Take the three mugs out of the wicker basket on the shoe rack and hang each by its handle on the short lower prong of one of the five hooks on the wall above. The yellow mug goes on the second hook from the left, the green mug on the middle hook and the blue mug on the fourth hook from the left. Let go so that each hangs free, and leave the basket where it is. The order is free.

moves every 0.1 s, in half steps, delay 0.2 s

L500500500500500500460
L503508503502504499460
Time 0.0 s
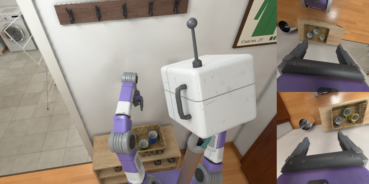C543 R568716457500600500401500486094e596675390 L485693418500600500401500486094e478665350

L509518507502508499460
L521536513505516496500
L531558521508524494460
L533572527510530493460
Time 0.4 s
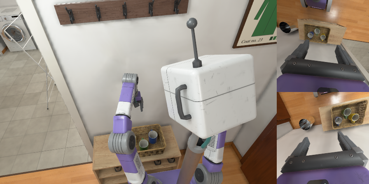C543 R568716457500600500401500486094e596675390 L487696419500600501400501490080e478665349

L534580529509534492471
L532586530511536491500
L531588530511536491500
L525588528511536491500
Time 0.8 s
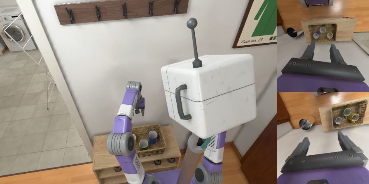C543 R568716457500600500401500486094e596675390 L495714426508599508402507517036e476665348

L521588528511536491500
L516590528512536493500
L515592529512536493500
L510592528511536491500
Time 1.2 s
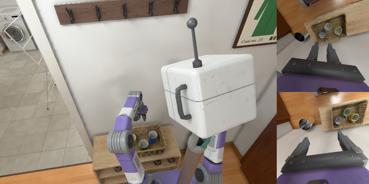C543 R568716457500600500401500486094e596675390 L500734432517598512410510543029e476666351

L505594526511536491500
L500596526511536491500
L496598526512536493500
L489600524512536493500
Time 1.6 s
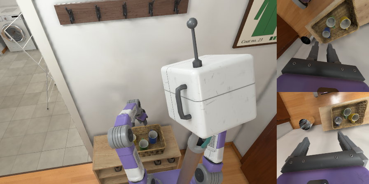C543 R568716457500600500401500486094e596675390 L501751437525596514423511563029e475668358

L480602524511536491500
L468602522511534491500
L461600521511534491500
L456598519512534493500
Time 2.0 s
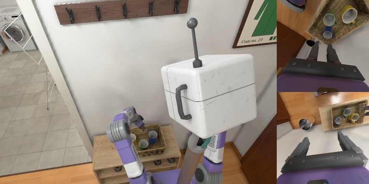C543 R568716457500600500401500486094e596675390 L498773442535593513444510582029e471675371

L449594518510532493500
L444592516510530493500
L438590514510528493500
L439584511508524494500
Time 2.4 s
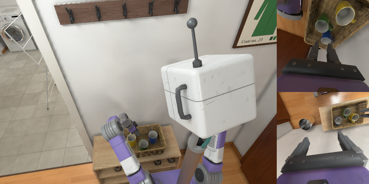C543 R568716457500600500401500486094e596675390 L488794446543590511466506594029e460690382

L441574510507522495500
L453556507506518498500
L467538505504512498500
L484520503
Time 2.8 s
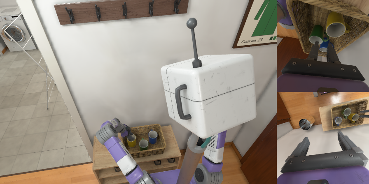C543 R568716457500600500401500486094e596675390 L476811448549587507483501599029e450708388

hold
hold
L500500500
L504510500
L510522502
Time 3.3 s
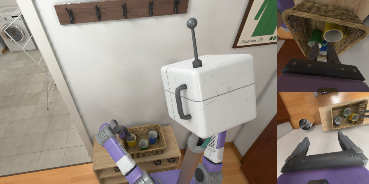C543 R568716457500600500401500486094e596675390 L473815449549587506487500599029e447714389

L517540504502498499500
L521554504
L518558501500498500500
L512552502
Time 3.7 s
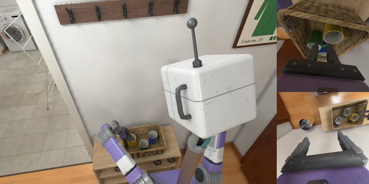C543 R568716457500600500401500486094e596675390 L475819449550587507486500599029e447717391

L509550500e506534515
L505548502e506536515
L504538500e506530513
L500528500
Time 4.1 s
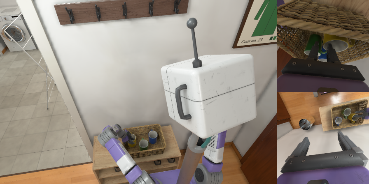C543 R568716457500600500401500486094e596675390 L478831449550587507485500599029e448725394

L500514500
L500506500
hold
L500500500500500500471
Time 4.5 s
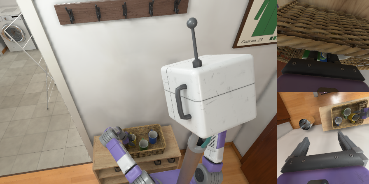C543 R568716457500600500401500486094e596675390 L478837449550587507485500599029e449730396

hold
hold
hold
hold
hold
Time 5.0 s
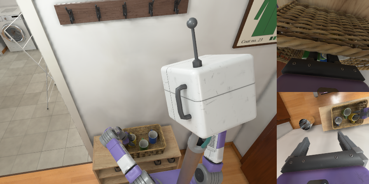C543 R568716457500600500401500486094e596675390 L478837449550587507485500599025e449730396

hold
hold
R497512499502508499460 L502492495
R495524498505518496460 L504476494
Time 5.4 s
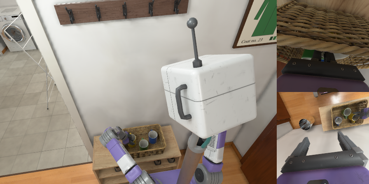C543 R568716457500600500401500486094e596675390 L478837450549587508486498599014e449730396

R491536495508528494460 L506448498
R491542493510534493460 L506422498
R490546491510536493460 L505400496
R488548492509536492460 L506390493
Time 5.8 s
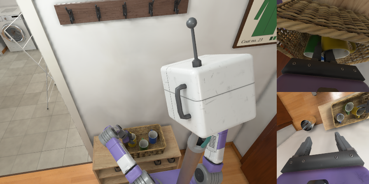C543 R566722456503600504400503501070e597674388 L479830449549587507485500599016e449725395

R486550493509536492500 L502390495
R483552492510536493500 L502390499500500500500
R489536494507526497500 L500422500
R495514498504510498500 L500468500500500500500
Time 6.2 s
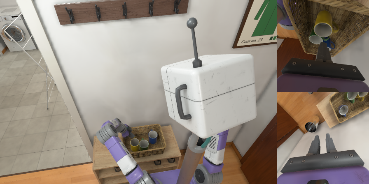C543 R563733455511599509404508528023e596672385 L479807448549587508485499599000e450708388

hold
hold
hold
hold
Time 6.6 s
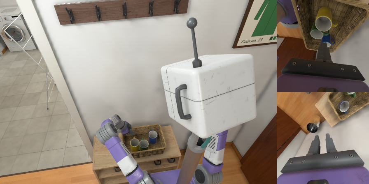C543 R562736454513599511407509536023e595672385 L479799448549587508485499599000e451701385

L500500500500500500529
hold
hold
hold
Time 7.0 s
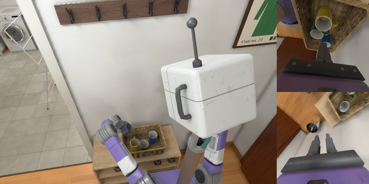C543 R562736454513599511407508536023e595672385 L479800448549587508485499599000e451701385

hold
hold
hold
hold
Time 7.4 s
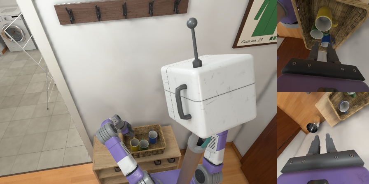C543 R562736454513599511407508536023e595672385 L479799448549587508485499599029e451701385

L500504496
L502512488500502500500
L505526476500504500500
L507544462499506498500
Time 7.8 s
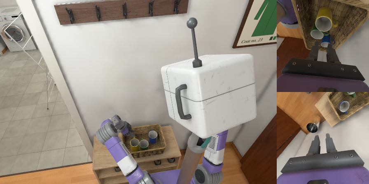C543 R562736454513599511407508536023e595672385 L479800448549587508485499599029e451701385

L508562457499506498500
L509578461500506500500
L511582471500504500500
L513576486
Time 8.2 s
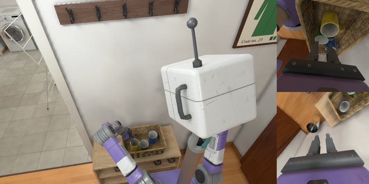C543 R562736454513599511407508536023e595672385 L481813439550587505490500599029e448707386

L514564496
L512554502
L507548501
L504546500
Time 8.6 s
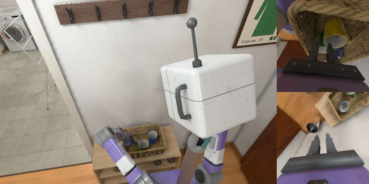C543 R562736454513599511407508536023e595672385 L484826437550586505491500600029e446715389

L504540500
L503532501
L500520500
hold
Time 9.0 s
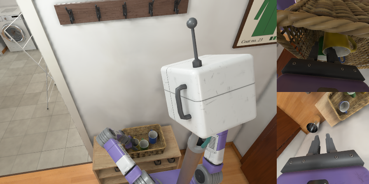C543 R562736454513599511407508536023e595672385 L485835438550586505490500600029e446723392

hold
L500500500500500500471
hold
hold
hold
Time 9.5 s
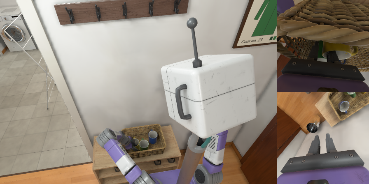C543 R562736454513599511407508536023e595672385 L485837438550586505490500600029e446725392

hold
hold
hold
hold
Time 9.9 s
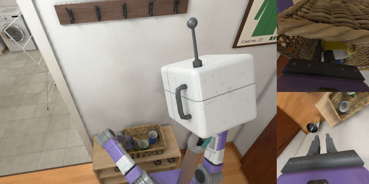C543 R562736454513599511407508536023e595672385 L485837438550587506491498600014e446725392

R508510499502504499500 L501492497496500500500
R517524499504510498500 L501478497
R532542499505518496500 L499452503
R545560498507524495500 L498430501
